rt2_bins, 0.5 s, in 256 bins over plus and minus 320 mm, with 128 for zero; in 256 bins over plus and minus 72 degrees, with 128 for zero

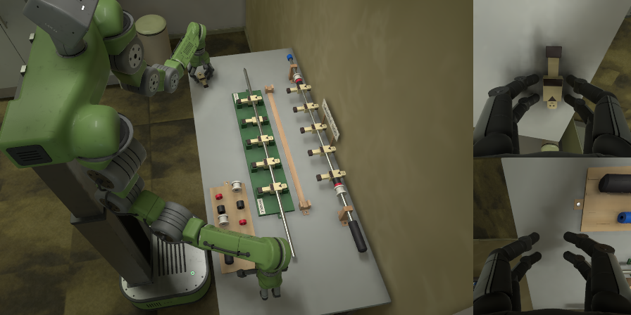R 425 -413 102, -1 -1 -100, 0 100 -1, 37, tips 19 -27 146, 18 26 146, -18 27 146, -18 -27 146. L 325 629 15, 0 0 -100, -97 -26 0, 42, tips 19 29 146, 18 -29 147, -18 -29 147, -18 29 147. Base. Camera 297 -705 1231, 8 56 -82, 99 -16 -1

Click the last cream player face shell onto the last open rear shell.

0 128 128 128 128 128 128 179 128 128 128 128 128 128 128 128 128 128 128 128 128 128 128 128 128 128 236 128 112 121 128 148 116 128 149 116 128 107 116 128 128 128
